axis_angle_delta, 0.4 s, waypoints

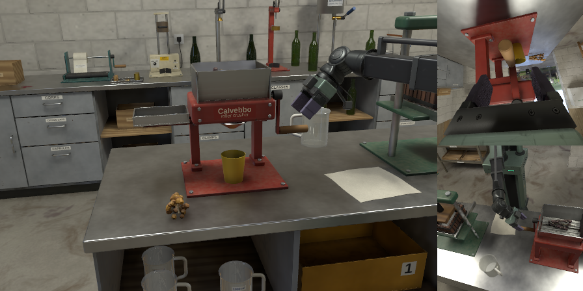R 671 349 213, 0 65 -76, -100 0 0, 74. Base. Camera -434 770 515, 93 -14 -34, -15 -99 -3

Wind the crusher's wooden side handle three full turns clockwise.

position: 0.0 0.0 -8.9; rotation: 1.00 -0.03 -0.01 1.1
